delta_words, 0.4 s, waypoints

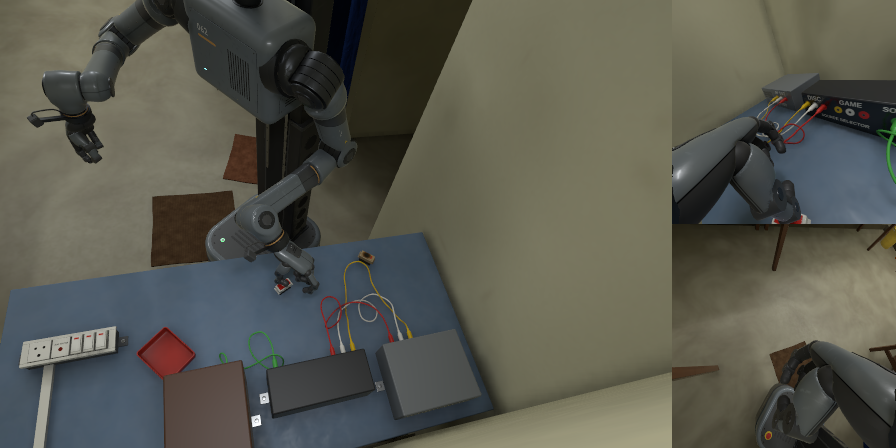R -519 880 703, 39 83 -40, -60 56 57, 6, tips 17 30 108, 25 62 109, 6 44 75, -13 40 67. L 40 975 417, 3 94 -34, -98 10 19, 23, tips 17 -19 108, 26 -73 109, 6 -43 75, -13 -41 66. Base. Camera 1049, 13 83 54, 99 -15 0

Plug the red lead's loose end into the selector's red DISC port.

R right 0 close 1t500500500i500500500m500500500r500500500 L left 24 down 23 away 30 tipaway 8 cw 24 tipleft 5 open 1t500500500i500500500m500500499r500500500 B500500500
